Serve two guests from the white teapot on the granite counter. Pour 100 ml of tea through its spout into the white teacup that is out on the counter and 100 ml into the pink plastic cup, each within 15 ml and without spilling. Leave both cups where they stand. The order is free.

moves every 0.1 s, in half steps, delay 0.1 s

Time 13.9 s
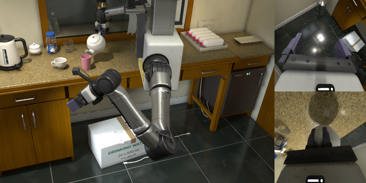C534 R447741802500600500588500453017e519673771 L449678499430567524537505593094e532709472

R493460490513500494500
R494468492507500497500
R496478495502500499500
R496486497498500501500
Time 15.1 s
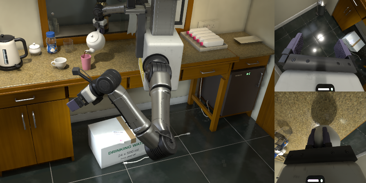C534 R446733800508599513588499453017e519671771 L449678499430567524537505593094e532709472

hold
hold
hold
hold
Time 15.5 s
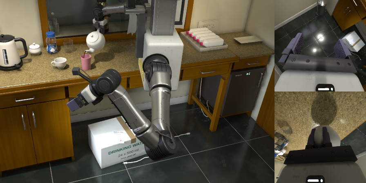C534 R446733800508599513588499453017e519671771 L449678499430567524537505593094e532709472

hold
hold
hold
hold
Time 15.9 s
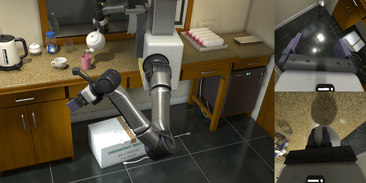C534 R446733800508599513588499453017e519671771 L449678499430567524537505593094e532709472

R498494501
hold
hold
hold
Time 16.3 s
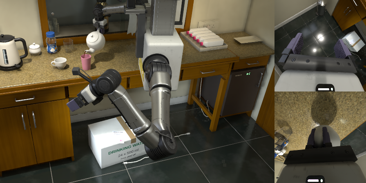C534 R446733800508599513588499453017e519671771 L449678499430567524537505593094e532709472

hold
hold
hold
hold
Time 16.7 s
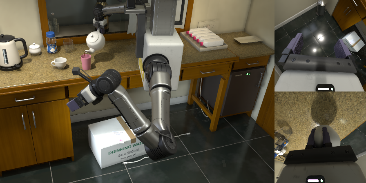C534 R446733800508599513588499453017e519671771 L449678499430567524537505593094e532709472

hold
hold
hold
hold
